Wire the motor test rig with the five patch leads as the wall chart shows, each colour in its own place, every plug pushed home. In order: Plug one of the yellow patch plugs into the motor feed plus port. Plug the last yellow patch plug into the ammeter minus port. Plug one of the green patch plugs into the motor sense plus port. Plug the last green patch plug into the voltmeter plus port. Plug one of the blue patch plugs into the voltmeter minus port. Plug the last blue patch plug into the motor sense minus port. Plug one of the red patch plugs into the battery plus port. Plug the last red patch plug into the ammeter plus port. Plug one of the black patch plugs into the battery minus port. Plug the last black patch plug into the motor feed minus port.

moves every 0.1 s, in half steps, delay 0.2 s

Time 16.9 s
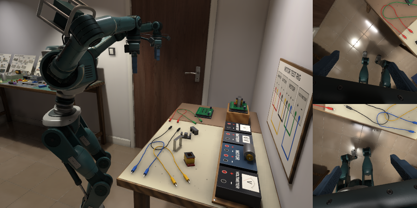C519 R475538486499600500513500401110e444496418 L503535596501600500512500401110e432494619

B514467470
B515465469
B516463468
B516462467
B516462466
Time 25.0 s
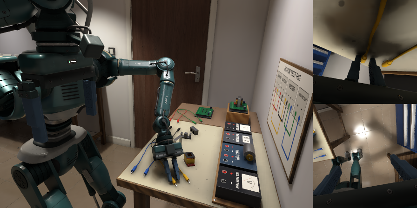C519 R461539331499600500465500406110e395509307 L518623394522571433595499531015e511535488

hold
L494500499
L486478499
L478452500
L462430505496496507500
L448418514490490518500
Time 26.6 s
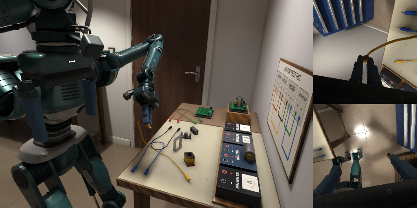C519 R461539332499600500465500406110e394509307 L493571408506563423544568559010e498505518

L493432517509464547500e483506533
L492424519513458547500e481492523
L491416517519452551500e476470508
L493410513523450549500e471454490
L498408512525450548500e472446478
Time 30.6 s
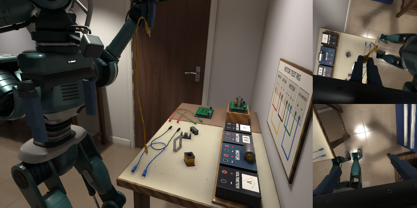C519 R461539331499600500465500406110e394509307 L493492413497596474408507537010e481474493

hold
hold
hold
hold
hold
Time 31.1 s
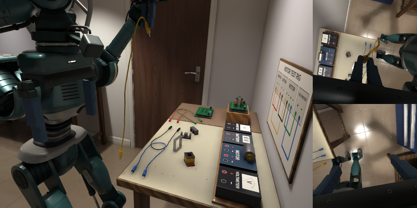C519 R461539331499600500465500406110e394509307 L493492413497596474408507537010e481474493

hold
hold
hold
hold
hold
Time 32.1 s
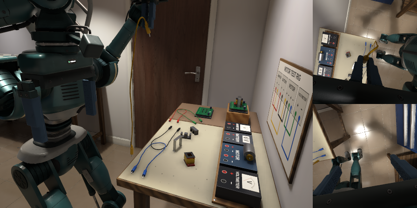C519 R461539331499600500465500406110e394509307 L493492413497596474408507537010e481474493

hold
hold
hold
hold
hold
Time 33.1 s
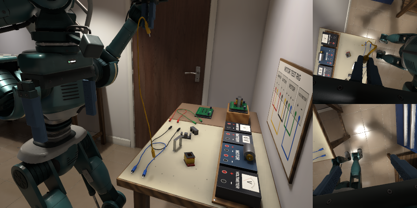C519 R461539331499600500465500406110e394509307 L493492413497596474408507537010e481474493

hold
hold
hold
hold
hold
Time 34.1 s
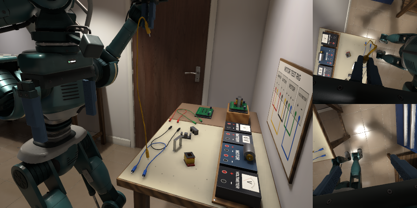C519 R461539331499600500465500406110e394509307 L493492413497596474408507537010e481474493

hold
hold
hold
hold
hold
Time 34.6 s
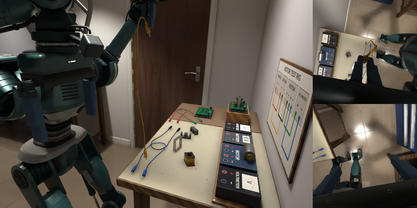C519 R461539331499600500465500406110e394509307 L493492413497596474408507537010e481474493

hold
hold
hold
L533498500500496500500
L569498501498490500500e513508488
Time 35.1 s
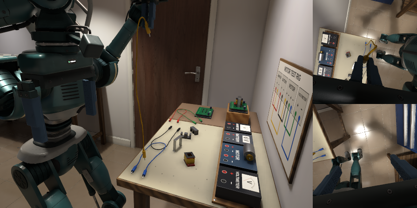C519 R461539331499600500465500406110e394509307 L493492413497596474408507537010e481474493

L598510501494484499500e518514493
L609524503491480496500e525522499
L611542507489474496500e530530514
L606560509487468495500e531532529
L598578511485464495500e528534542
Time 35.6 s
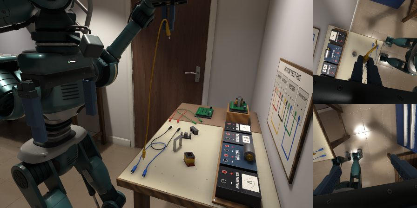C519 R461539331499600500465500406110e394509307 L512495414500595470404509527010e485478491

L589588513483462495500e525536550
L578594515483458495500e520536555
L572598518481454494500e514532552
L568600519481454494500e511532549
L565602523481454494500e510532541
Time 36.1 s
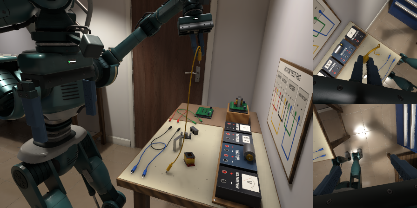C519 R461538331499600500465500406110e394509307 L539516417517590460401514491010e493487502

L562604526480452496500e508528532
L560606528480452496500e515538527
L560604528482454497500e524554523
L559604530482456497500e527562518
L559604532482456497500e526562511
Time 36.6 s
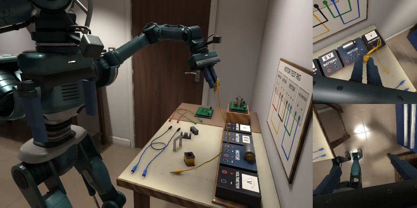C519 R461539331499600500465500406110e394509307 L557544424540581456416513447010e496496512

L559602534484456497500e526566505
L559604532486456497500e526564491
L555604529489456496500
L541600518493458496500
L529590510494462497500
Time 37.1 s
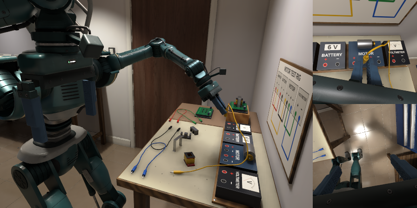C519 R461539331499600500465500406110e394509307 L573573432558573465445504416010e503514514

L515572505496474497500
L506552501498486500500e511528478
L502528500e505510487
L500510500
hold
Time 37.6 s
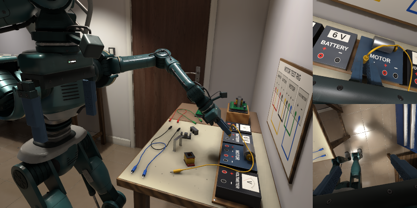C519 R461538331499600500465500406110e394509307 L580595435568571479471500404010e508526506

hold
hold
hold
L500498500
hold
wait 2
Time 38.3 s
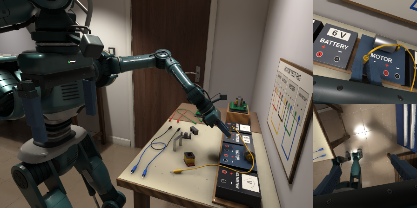C519 R461539331499600500465500406110e394509307 L580596435568571480471500404010e509526506

hold
L497512504
L495526505500500498500
L495530505
L498524502
L498518500
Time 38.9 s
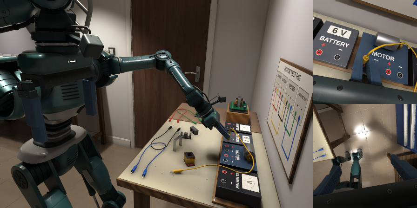C519 R461539331499600500465500406110e394509307 L579600436568570480471500404010e509528506

L498512500
L500508500
L502508500
L500508500
L500510500
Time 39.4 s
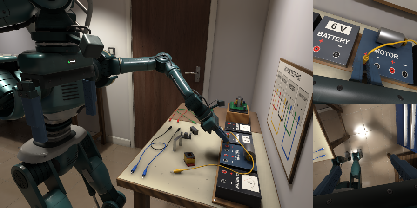C519 R461539331499600500465500406110e394509307 L579604436568570480471500404010e509531506

hold
hold
L500514500
L500522500
L500526500
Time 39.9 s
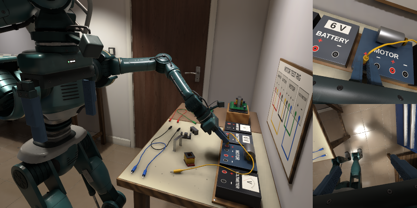C519 R461539331499600500465500406110e394509307 L579605436568570479471500404010e509531505

L500526500e502506492
L500528500
hold
L500514500
L500506500
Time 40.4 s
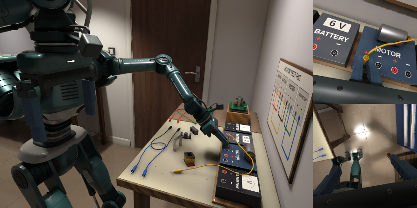C519 R461538332499600500465500406110e394509307 L579607436569569479471500404010e509533505

hold
L500506500500500502500
hold
hold
hold
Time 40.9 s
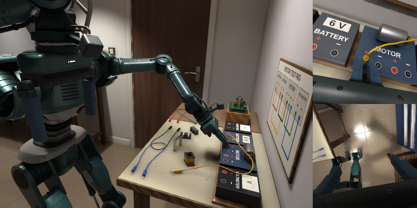C519 R461538331499600500465500406110e395509307 L579607436569570479471500404010e509533505

hold
L500500500
L500496500
hold
L500494500500500500512
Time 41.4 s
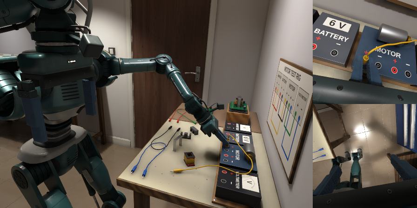C519 R461539331499600500465500406110e394509307 L579607436568570479471500404010e509532505

hold
hold
hold
hold
hold
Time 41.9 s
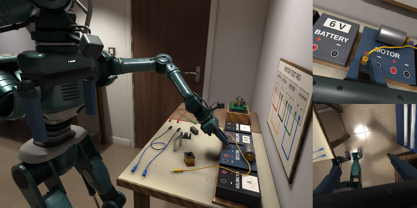C519 R461538331499600500465500406110e394509307 L579606436568570479471500404022e509532505

L476476506
L453452511502500502508
L434434505503496515500e486444528
L422434495504492531500e488436510
L420450482506490544500e494448487
L426472471508490551500e500462469
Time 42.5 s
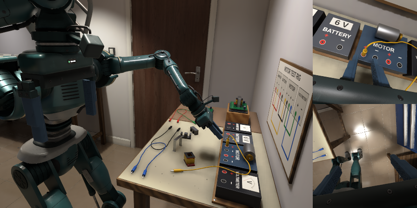C519 R461538332499600500465500406110e394509307 L570597437565573481472499404030e507525510

L434486465508490554500
L440496462508490554500
L447506461508490554500
L451512460508490553500
L453518460508490553500
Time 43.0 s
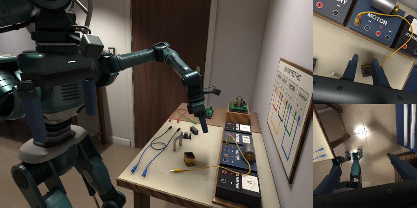C519 R461539331499600500465500406110e394509307 L551590430528596490483495402030e508517502

L455522461508490553500
L457528461508490553500
L457536459506490550500
L461546462506490544500
L468552465505492538500
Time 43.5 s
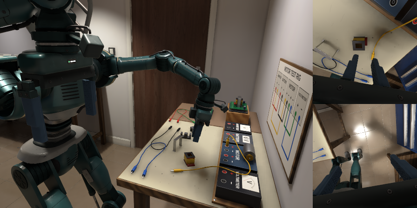C519 R461538331499600500465500406110e394509307 L538595419478598498495497400030e511528483

L478552477505494527500
L486548487503496515500
L495528495501498506500
hold
L502500500
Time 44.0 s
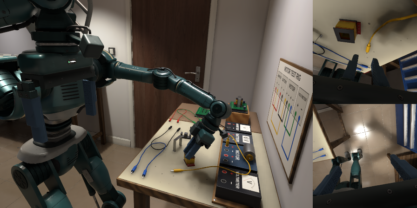C519 R461539331499600500465500406110e394509307 L531608411449586499502500400030e507544464

hold
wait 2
L489514496500496500500e503496507
L477530491500494500500
L471540492500492500500
L471544494500492500500
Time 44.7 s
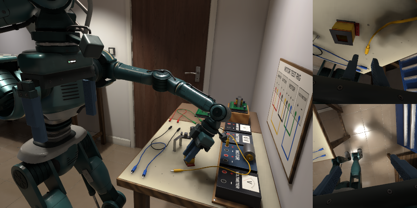C519 R461538331499600500465500406110e394509307 L530611410448586498503500400030e507545463

L478542496500494500500
L486536497
L492528498
L498520500
hold
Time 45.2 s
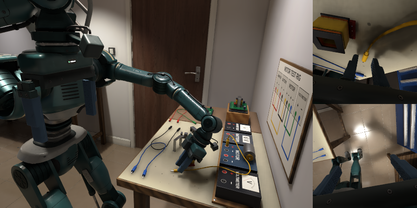C519 R461539331499600500465500406110e394509307 L523621409448586496509500400030e507549467

L500506500
hold
hold
L500504500
L500502500500500498470
hold
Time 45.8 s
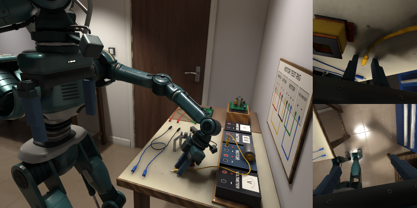C519 R461539332499600500465500406110e394509307 L523623409448586495509500400030e507551466

hold
hold
hold
hold
L502498502
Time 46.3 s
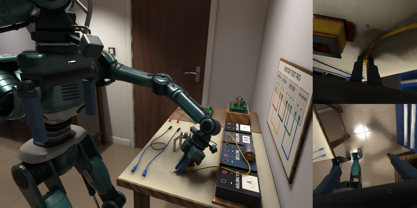C519 R461539331499600500465500406110e394509307 L523623409449586495509500400010e507550467

L503474505
L507446507
L517422518500502492500e517442538
L526410534497504485500e519426557
Re500500500 L539406549496506477500e515420570
L552412559496508469500e505422576
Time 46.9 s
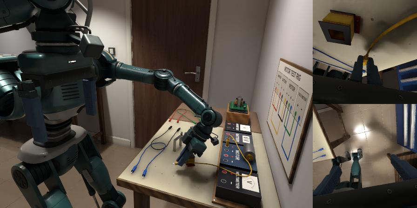C519 R461539331499600500465500406110e394509307 L525613411451587496508500400010e509543472

L558420568495510462500
L565428574494510458500
L570436577493512454500
L572446579494512450500e478456591
L572454579492512447500e471466594
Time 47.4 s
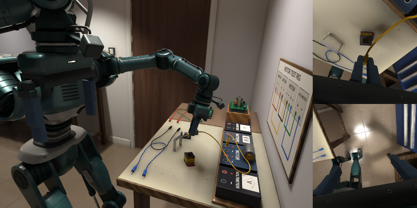C519 R461539331499600500465500406110e395509307 L539590428481598494499494400010e510523494

L574460580492512447500e468482591
L576466580494512450500e464496589
L580472579494512450500e463508582
L584480580492512447500e462518578
L588486582492512449500e464528570
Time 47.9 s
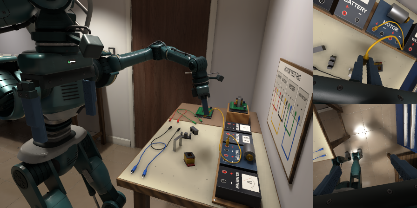C519 R461539331499600500465500406110e394509307 L559577450528595487484491402010e502516519

L592496583493512452500e468532557
L592510581494510456500
L590530571493508462500
L584548561494508466500
L563564543497506475500
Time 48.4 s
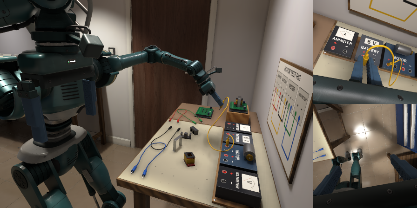C519 R461539331499600500465500406110e394509307 L583575472565572476470496405010e493524536

L542572525497502483500
L523566509498500489500
L510554500499500496500
L502532498
hold
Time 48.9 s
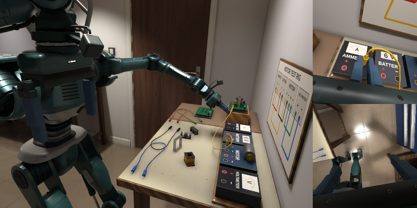C519 R461539331499600500465500406110e394509307 L598591483577556471465500407010e495534535

L500502500
hold
hold
L500510500
L500520502
L500524502
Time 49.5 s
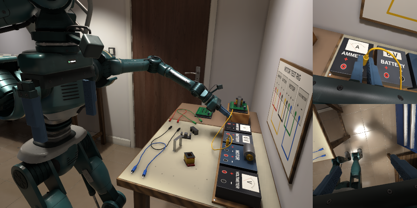C519 R461539331499600500465500406110e394509307 L598595483578556471465500406010e495536534

L500524500
L500520500498500498500
L500518500
L500514502
L500510500
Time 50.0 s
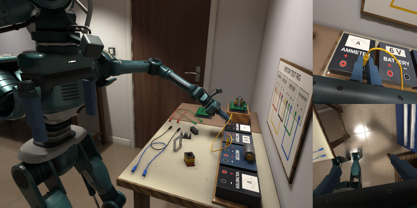C519 R461539331499600500465500406110e394509307 L598601483578555471465500406010e496540534

L500508500
L500508500
L500508500
L500510500
hold
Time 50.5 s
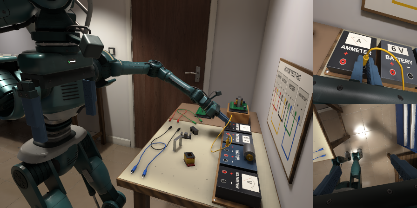C519 R461539331499600500465500406110e394509307 L598604483578555471465500406010e496542533

hold
hold
L502514500
L502520500
L502526500
L500528500502500502500
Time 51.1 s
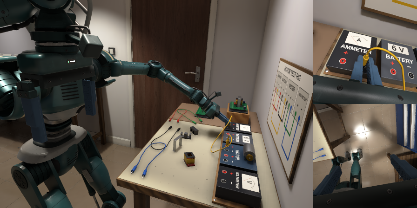C519 R461538331499600500465500406110e394509307 L598604483578555470465500406010e496543533

L502530500
L502530500
L500524500
L500518500
L500516500
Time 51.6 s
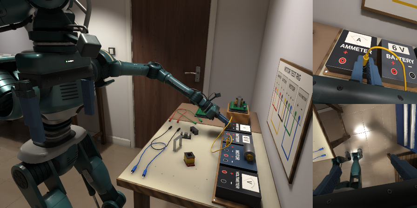C519 R461538331499600500465500406110e394509307 L598605483579553470465500407010e496545533

hold
hold
L500508500
L500502500501500504510e505482495
L500500500502500502508
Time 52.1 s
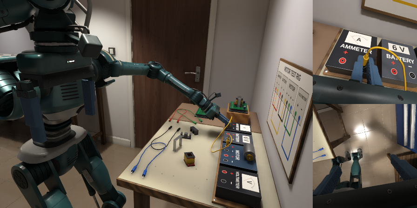C519 R461538331499600500465500406110e394509307 L599605483579554470465500406010e496545533

hold
hold
L498502498502500502500
L498502498504500511500
L498500500506500520500
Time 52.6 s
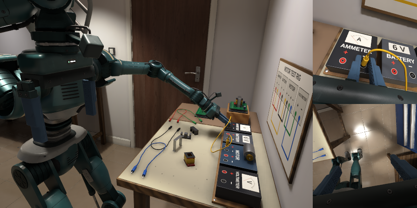C519 R461539331499600500465500406110e394509307 L599605483578555471465500406018e496543533

Re500500502 L499496504508500522500e520448469
L499498506508500520500
L496502501505500515500e504494493
hold
hold
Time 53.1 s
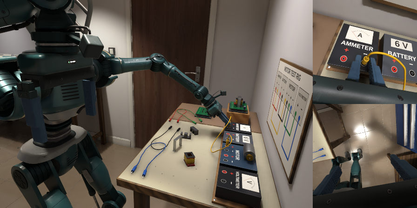C519 R461539331499600500465500406110e394509308 L598605483568569474464500407018e501533527

hold
L500500498500500500482
hold
L500500500
hold
hold
